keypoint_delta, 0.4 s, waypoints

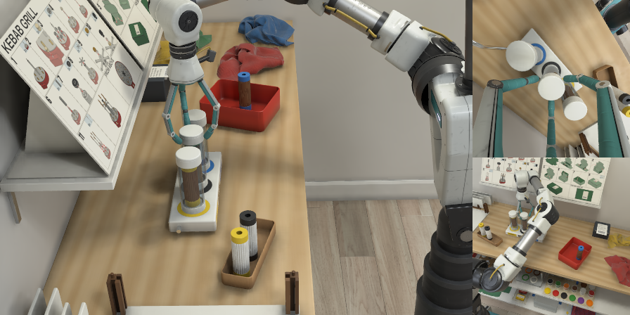R -149 853 1428, 0 100 0, 27 0 -96, 61, tips 0 -37 199, 32 18 200, -32 19 200. Base. Camera 1042, -3 54 84, 100 5 0

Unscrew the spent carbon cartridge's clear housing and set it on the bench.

R500500500504500496496500504t500502501i498499500m502499500 B500500500
